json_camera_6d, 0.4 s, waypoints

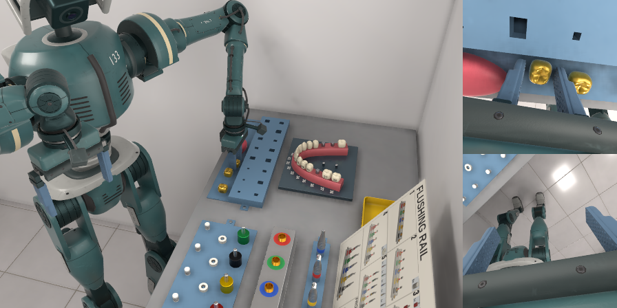R -279 69 822, 3 79 62, -67 47 -58, 110. L 14 24 1435, 3 79 61, -37 58 -73, 36. Base. Camera 923, -3 -79 -62
{"right": {"position": [-0.279, 0.069, 0.822], "rotation": [0.745, 0.394, -0.538, -0.667, 0.474, -0.575], "gripper": 0.110}, "left": {"position": [0.014, 0.024, 1.435], "rotation": [0.928, 0.205, -0.312, -0.372, 0.579, -0.725], "gripper": 0.036}, "base": [0.000, 0.000, 0.000]}

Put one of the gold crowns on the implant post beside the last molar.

{"right": {"position": [-0.279, 0.069, 0.822], "rotation": [0.745, 0.394, -0.538, -0.667, 0.474, -0.575], "gripper": 0.110}, "left": {"position": [0.014, 0.025, 1.435], "rotation": [0.927, 0.205, -0.313, -0.372, 0.579, -0.725], "gripper": 0.000}, "base": [0.000, 0.000, 0.000]}
